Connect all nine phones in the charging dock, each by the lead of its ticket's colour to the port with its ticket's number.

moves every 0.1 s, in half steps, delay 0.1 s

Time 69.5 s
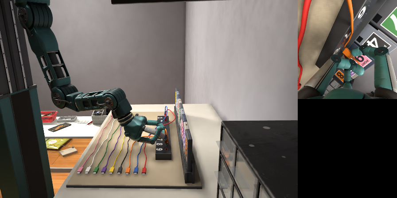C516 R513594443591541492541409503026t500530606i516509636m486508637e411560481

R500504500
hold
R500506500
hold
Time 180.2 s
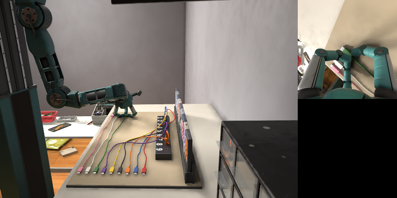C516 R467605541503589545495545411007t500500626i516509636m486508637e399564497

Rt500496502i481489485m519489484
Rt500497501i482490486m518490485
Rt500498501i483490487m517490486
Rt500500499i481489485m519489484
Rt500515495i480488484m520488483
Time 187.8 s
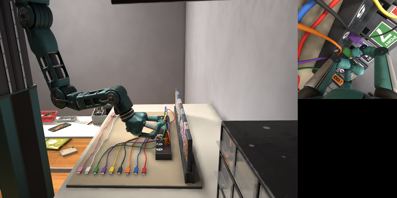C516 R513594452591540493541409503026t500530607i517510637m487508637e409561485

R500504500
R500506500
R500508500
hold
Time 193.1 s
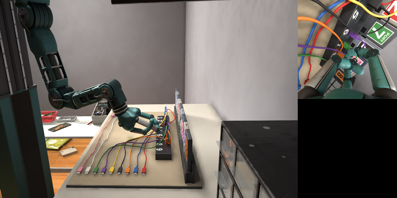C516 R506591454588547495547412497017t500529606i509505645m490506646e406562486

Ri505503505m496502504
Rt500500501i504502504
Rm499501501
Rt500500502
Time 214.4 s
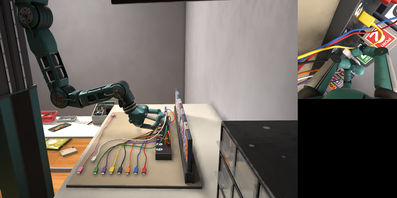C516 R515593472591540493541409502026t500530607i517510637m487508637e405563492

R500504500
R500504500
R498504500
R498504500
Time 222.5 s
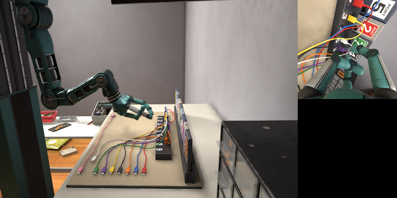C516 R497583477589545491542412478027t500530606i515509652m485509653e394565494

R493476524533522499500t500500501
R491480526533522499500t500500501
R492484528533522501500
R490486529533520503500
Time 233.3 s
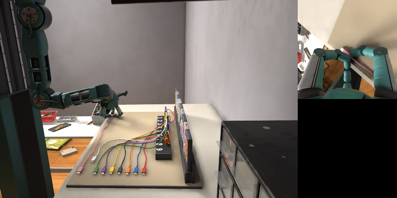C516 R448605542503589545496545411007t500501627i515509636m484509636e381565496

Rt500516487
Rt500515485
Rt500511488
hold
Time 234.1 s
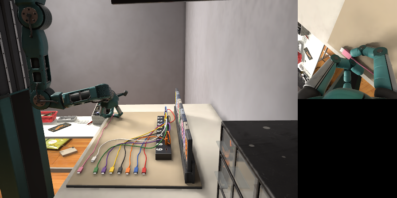C516 R448605542503589545496545411026t500529606i515509636m484509636e381565496

R532452469500500498500
R550432446501500484500
R553430431499500467500
R553434423498500453500
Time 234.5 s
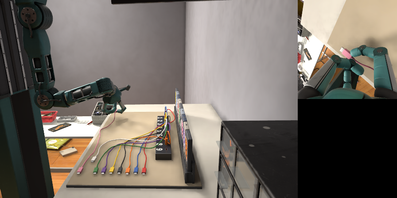C516 R456595534509589545499546411026t500529606i515509636m484509636e385565496

R551442423496500446500
R547452424496500442500
R544460427497500439500
R542468430497500439500
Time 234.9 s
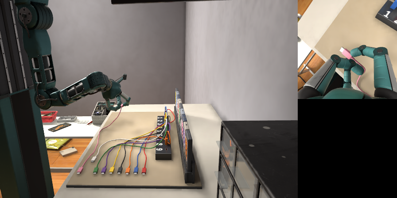C516 R465584520538582544514542410026t500529606i515509636m484509636e385565496

R542472430497500439500
R540474430495500440500
R540476430495500440500
R539480432491498441500
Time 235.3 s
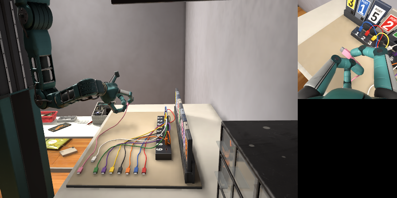C516 R475577504572556542531528409026t500529606i515509636m484509636e384565497

R539482432487496441500
R539486432481494443500
R539488432476494446500
R537490433472496447500
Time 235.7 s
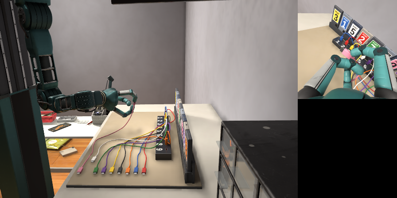C516 R483572490587527541541504409026t500529606i515509636m484509636e389565493

R538490430468498448500
R538494430465502450500
R538496430462504455500
R540498428457508460500
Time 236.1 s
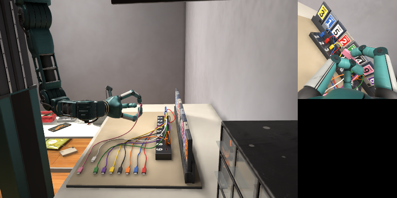C516 R490570477592506539539473412026t500529606i515509636m484509636e397564485

R543498423452512467500
R542502421447514483500
R540506422445516500500
R537508426443518510500
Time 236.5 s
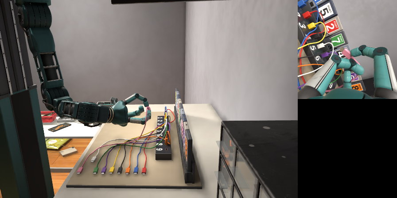C516 R499570459595499531523435428026t500529606i515509636m484509636e403561478

R534510431444518514500
R530514440444516516500
R527520445445516520500
R524524450443514522500
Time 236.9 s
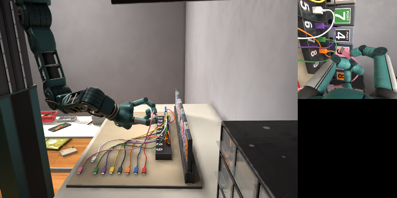C516 R505573446597516519523415452026t500529606i515509636m484509636e408559474

R521528455443510522500
R520538461445508522500
R519550465449508521500
R520564477468506515500
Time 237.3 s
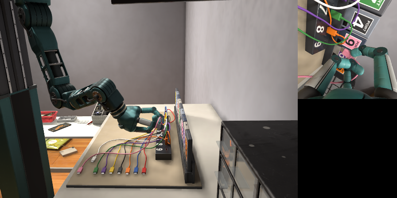C516 R510581435593537500537408489026t500529606i515509636m484509636e412558474

R516566488487502507500
R509550496
R502524500
R499508504
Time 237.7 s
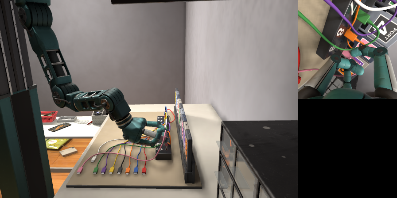C516 R513592433591541495541409498026t500529606i515509636m484509636e415557475

R497504507
hold
hold
hold
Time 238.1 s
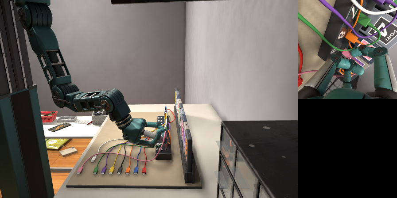C516 R512593433591541495541409497026t500529606i515509636m484509636e414557475

R500504498
R502508498
R502508500
hold
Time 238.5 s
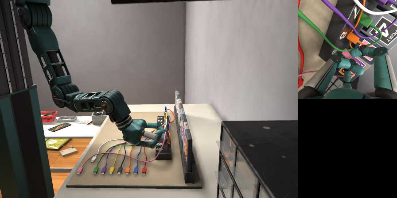C516 R513594433591541495541409497026t500529606i515509636m484509636e414557475

R498504502
hold
R500504500
R503502497
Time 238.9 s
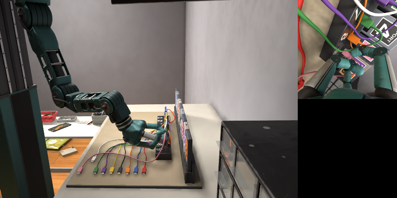C516 R512594433591541495541409497026t500529606i515509636m484509636e414557475

R502504498
hold
R500504500
R500506502
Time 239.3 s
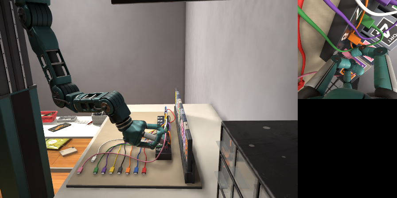C516 R513594433591541495541409497026t500529606i515509636m485509636e414557475

hold
hold
hold
R500506500498500502500
R500508500
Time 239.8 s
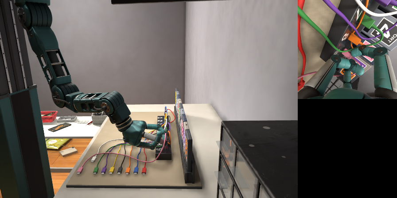C516 R513594433591541495540409497026t500529606i515509636m484509636e414557475

R500510500499500504500
R502512500
R502514500501500506500
R500516502
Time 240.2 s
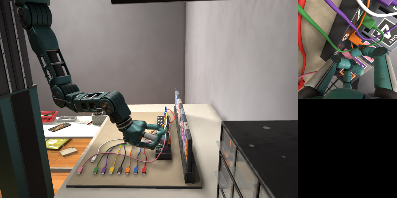C516 R513595433591542495542409498026t500529606i515509636m485509636e415557475

R500516502
R498518502
R498520500
R498522500
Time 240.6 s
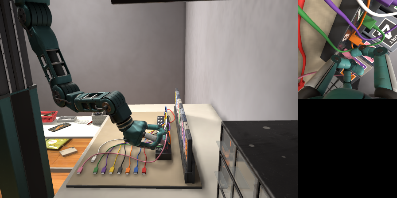C516 R513595433590542495542409498026t500529606i515509636m485509636e415557474

R500522502
R498522502
R498520502
hold
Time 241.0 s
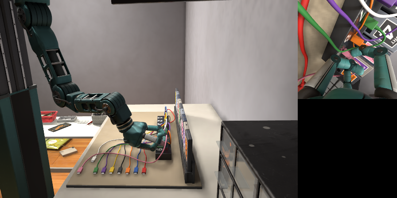C516 R513596433591542495542409497026t500529606i515509636m485509636e415557474

hold
R498510502t500499501i486492490m514492490
R498502502
R500500502
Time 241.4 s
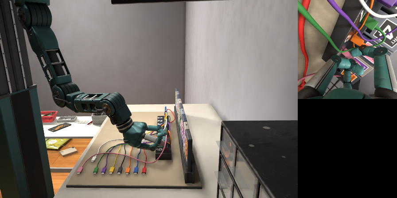C516 R513596433590542495542409497026t500529606i515509636m485509636e415557474

hold
hold
Ri501500500m499500500
Ri500500501m501500501
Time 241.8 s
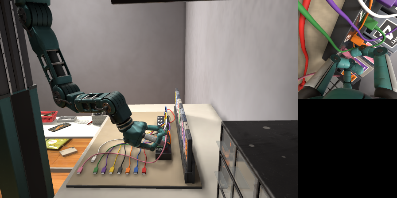C516 R513596433590543495543410497025t500528607i515509636m485509636e415557474

Rt500500499i499500500
hold
Ri499500500
Rt500499500
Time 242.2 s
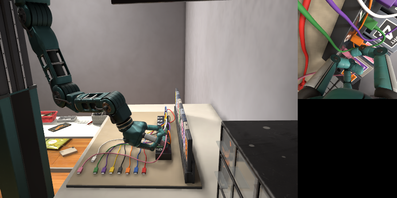C516 R512596433590543495543410497025t500528606i515509637m485509637e415557475

hold
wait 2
R478498503t500501498i498499501m502499501
R456490503497500503500
R445476500486492503500t500501498
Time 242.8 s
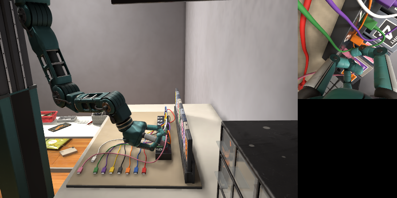C516 R511596433590544495543410497025t500527606i515509637m485509638e414557475

R451464498476482503500t500501498i498499501m502499501
R459468499473476506500t500501499i498499501m502499501
R467476499469476509500t500500499i498499501m502499501
R475482497469476509500t500499500i498499501m502499501
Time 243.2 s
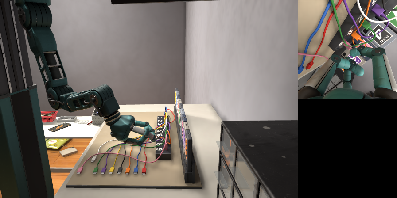C516 R502591434589545497545412511023t500529604i513508638m487508639e408560478

R475484497469476509500i498499500m502499500
R475486497470478511500t500499500i498499501m502499501
R473488498468478513500t500500499i498499500m502499500
R474492495468478513500i498499500m502499500
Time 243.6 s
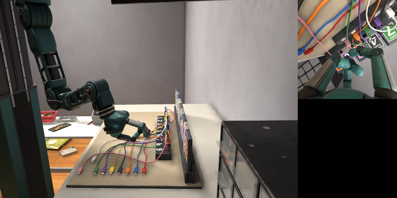C516 R495587433585553502547422540018t500528603i511506639m489506640e406561480

R474494493470478515500t500500498i498499500m502499500
R472494492471480517500t500500499i498499500m502499500
R470494492469480519500t500500501i498499500m502499500
R469496490469480519500i498499500m502499500
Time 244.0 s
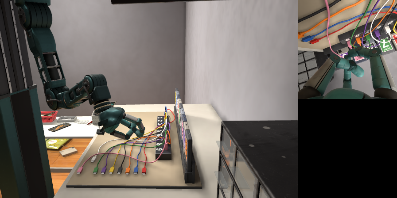C516 R489586432578562502547438563015t500528601i509505640m491505640e404562481

R469496488471480518500i498499500m502499500
R466496487472482520500t500500499i498499500m502499500
R464496487472482522500t500499499i498499500m502499500
R462496486473484524500i498499501m502499501
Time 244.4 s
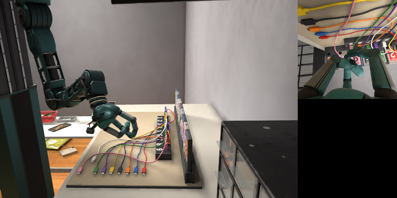C516 R482585430569573499544459580013t500528603i507504640m493504641e403562482

R462498484473484524500t500500499i499499501m501499501
R460496484473486524500
R459496482473486526500i500500501m500500501
R457496481473486528500i500500501m500500501
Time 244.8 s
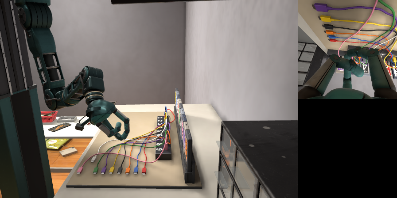C516 R475585427557582492540480589013t500527602i507504642m493504642e402563484

R457498481476486530500t500500501i500500501m500500501
R455496481476488530500t500501502i500500501m500500501
R455494481476490530500i501500501m499500501
R453496480476490532500t500499499i501500501m499500501
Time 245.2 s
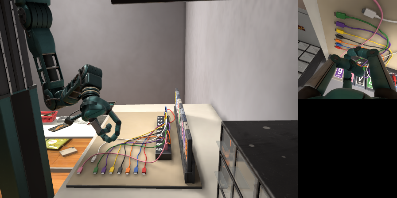C516 R464584423539590481532507595014t500528602i508504643m492505644e400563485

R451498480478490531500t500499500i501500501m499501501
R451500482478492531500t500499500i501500501m499500501
R451504482479492533500t500500499i501500502
R451510484479492535500m499500501
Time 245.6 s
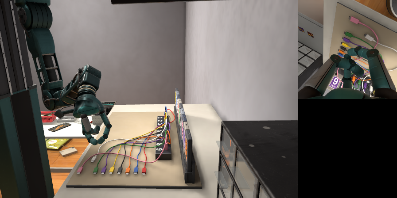C516 R454583418520593468521527594015t500528602i508505645m491505645e398564488

R452524486481492533500i501501501m499500501
R460548494483494526500t500500501i501501501
R467566501490494519500i501501501m499500501
R480548504494496510500t500501502
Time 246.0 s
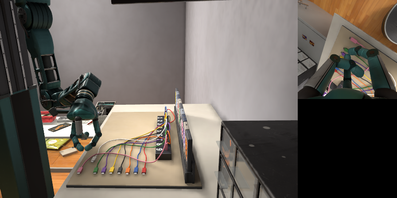C516 R444588415501590457508543590017t500528601i510506646m490506646e393565491

R492520502i501501501m499500501
Rt500500499i501501501m499500501
Rt500499500i501501501
R502500498t500489516i492495489m508495489
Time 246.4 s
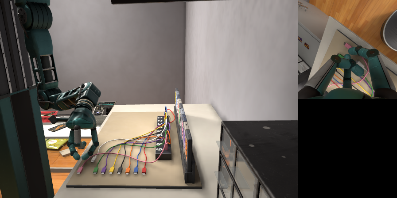C516 R441595416498589454505546589018t500528603i510506647m489506647e389565494

R501504494500498500500t500468533i497498489m503498489
R500510490t500460531i503502491m497502491
R499512488t500464518i510506496m489506496
R501512485500498500500t500475510i509505498
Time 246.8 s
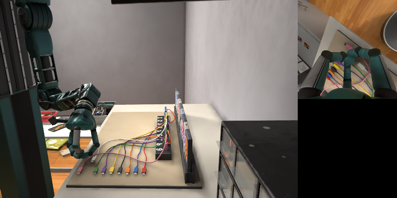C516 R441596415498589454504546589001t500506626i509505639m491505639e389565494

R501514485t500487503
R499514488500498500500m497502500
R498520492500498500500
R499524496
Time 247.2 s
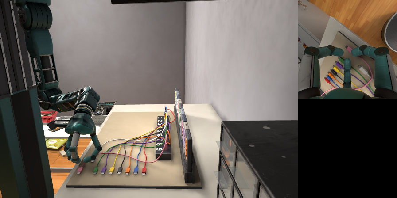C516 R441598412499589455503545589023t500480636i517510637m483510636e390565493

R500526500
R500520502
R500516502
R500512500
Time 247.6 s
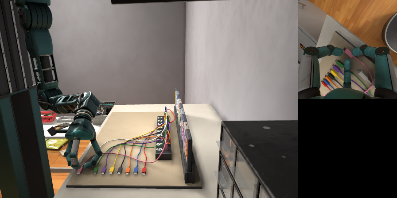C516 R441603412499589455502545589024t500479636i518510637m482510637e390565493

hold
R500504500
hold
Ri501501500
Rt500503500i498499500m502499500
Rt500505500i496498500m507496500
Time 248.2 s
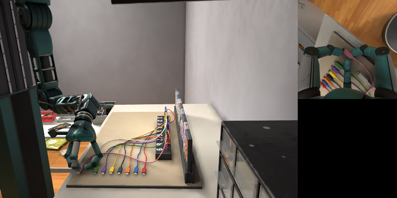C516 R441604412499589454502546589024t500479636i517510636m482510636e390565493

Rt500505500m508495500
Rt500504500i496498500m504498500
Rt500504500i500500501m500500501
Rt500504500m500500499
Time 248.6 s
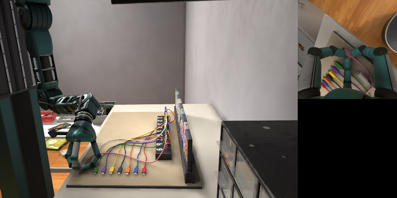C516 R441605412499589454502546589014t500485636i515508636m487507637e389565493

Rt500501499i497498498m504498498
Rt500505495i489493492m512493491
Rt500512489i480489483m520488482
Rt500516486i475485475m525485474
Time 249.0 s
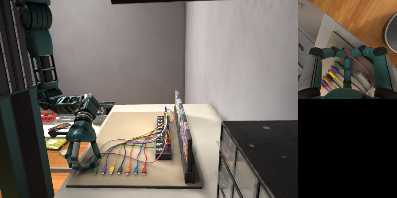C516 R441605412499589454502546589011t500490633i515508636m487507637e389565493

Rt500511492i475485476
Rt500503499
Rt500497505i476486478m524486477
Rt500495505i478487481m521488480
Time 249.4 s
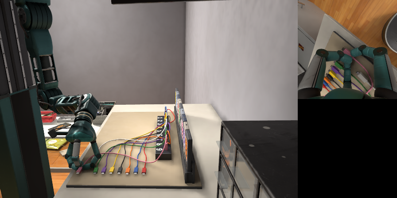C516 R441605412499589454502546589006t500502624i515509636m487507636e389565493

Rt500495504i480489484m519489483
Rt500496503i482490487m517490486
Rt500497502i483490487
Rt500499500i482490486
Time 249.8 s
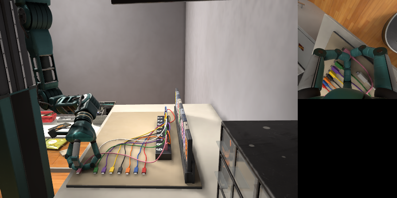C516 R441605412499589454502546589007t500497629i515509636m487507637e389565493

Rm518490484
Rt500514494i481489485
Rt500517493
Rt500517492
Rt500516488
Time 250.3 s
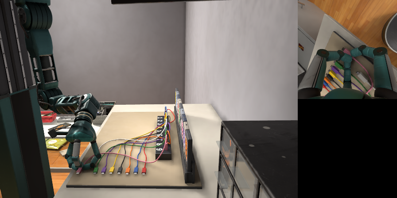C516 R441605412499589454502546589009t500507625i515509636m487507637e390565493

Rt500516486
Rt500513487
hold
hold
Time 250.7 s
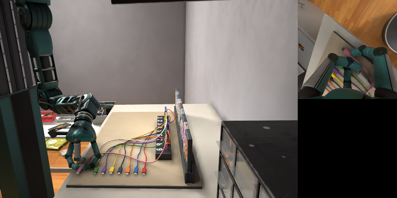C516 R441605412499589454502546589022t500526610i515509636m487507637e390565493

hold
hold
R504470499
R508436500502500498500
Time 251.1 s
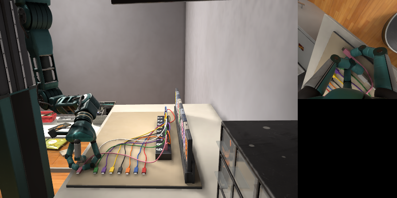C516 R441604412499589455502545589024t500529607i515509636m487507637e390565493

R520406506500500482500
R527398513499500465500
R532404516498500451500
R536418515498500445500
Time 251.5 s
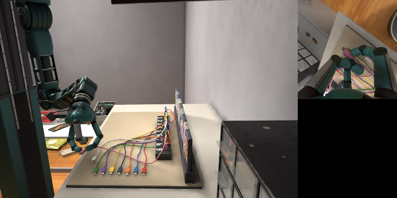C516 R446586413513588454509545589024t500529607i515509637m488507636e390565493

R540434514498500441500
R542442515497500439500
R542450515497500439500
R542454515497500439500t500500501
